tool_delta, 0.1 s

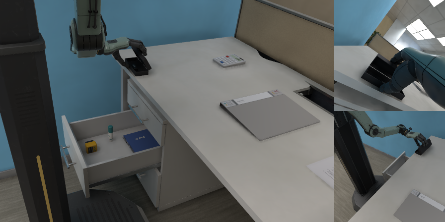R -114 596 1334, 59 76 25, 70 -65 30, 80, tips 20 12 151, 27 109 151, 5 113 150, -16 112 145. Camera 1394, 4 55 83, 100 -7 0

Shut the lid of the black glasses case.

R500495501501500500492t500504499i500496500m500497500r500498500
